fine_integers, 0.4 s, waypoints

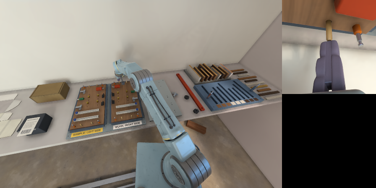R 701 411 57, 27 23 -93, -67 74 -1, 0. Base. Head 2 49. Camera 16 186 656, 65 2 -76, 3 -100 0
70080,41094,5707,-10071,26046,1750,0,0,0,0,264,8625

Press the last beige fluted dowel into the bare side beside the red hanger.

69888,41013,1997,-10187,26367,1638,29,1,-3,0,247,8619
